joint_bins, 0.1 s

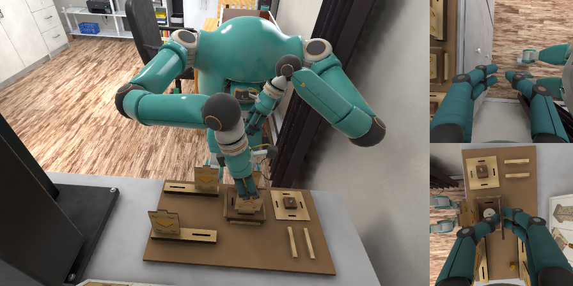R joints 101 43 -48 86 -92 89 -116, 569 -7 152, 4 37 -93, 100 -3 3, 0, tips 0 -7 145, 12 8 146, -12 8 146. L joints 88 41 -42 144 82 -98 112, 296 4 130, 3 -37 -93, -100 0 -3, 12, tips 0 15 146, 12 -14 147, -12 -14 147. Torso joints 374. Camera 895 -103 600, -74 0 -68, -4 100 4

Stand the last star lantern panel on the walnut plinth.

128 128 128 128 128 128 128 1 128 128 128 128 128 128 128 128 128 128 128 128 128 128 128 128 25 128 128 128 128 128 128 128 128 128 128
